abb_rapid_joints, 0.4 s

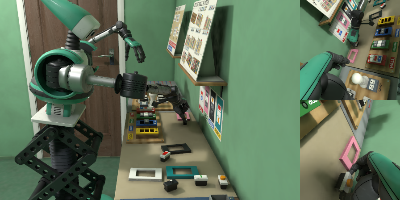R joints 94 17 -104 79 73 -29 -22, 597 92 31, 49 -2 -87, 6 100 1, 25, tips 15 17 125, 15 72 125, 6 44 72, -10 41 64, -21 39 58. L joints 100 113 -60 124 125 -82 -27, 320 369 302, 2 0 -100, -71 70 -1, 96, tips 15 12 123, 21 -106 124, 4 -106 125, -13 -107 122, -28 -104 102. Torso joints 218. Base. Camera 369 -1270 546, 3 96 -29, 100 -3 0
T_ROB_R: MoveAbsJ [93.9,16.6,-104.4,79.3,72.8,-28.6,-22.4], vmax, fine, tool0;
T_ROB_R: g_MoveTo 25.4;
T_ROB_R: Set_thumb [14.9,17.5,124.5];
T_ROB_R: Set_index [15.2,72.1,125.4];
T_ROB_R: Set_middle [6.5,43.6,72.3];
T_ROB_R: Set_ring [-9.8,40.7,64.2];
T_ROB_R: Set_little [-21.1,38.9,58.4];
T_ROB_L: MoveAbsJ [100.4,113.2,-60.3,124.0,125.2,-81.9,-27.4], vmax, fine, tool0;
T_ROB_L: g_MoveTo 96.0;
T_ROB_L: Set_thumb [15.0,12.0,123.1];
T_ROB_L: Set_index [21.1,-105.7,124.2];
T_ROB_L: Set_middle [4.0,-106.2,125.3];
T_ROB_L: Set_ring [-12.5,-106.9,121.5];
T_ROB_L: Set_little [-28.1,-104.4,102.2];
Set_torso [217.7];
Set_base [0.0,0.0,0.0];

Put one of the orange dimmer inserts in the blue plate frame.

T_ROB_R: MoveAbsJ [94.5,16.9,-104.1,80.1,72.8,-29.2,-22.1], vmax, fine, tool0;
T_ROB_R: g_MoveTo 10.4;
T_ROB_R: Set_thumb [15.9,30.0,122.5];
T_ROB_R: Set_index [16.2,60.0,123.3];
T_ROB_R: Set_middle [6.5,43.6,68.3];
T_ROB_R: Set_ring [-9.8,40.7,59.8];
T_ROB_R: Set_little [-20.1,39.3,55.2];
Set_base [0.1,0.0,0.0];
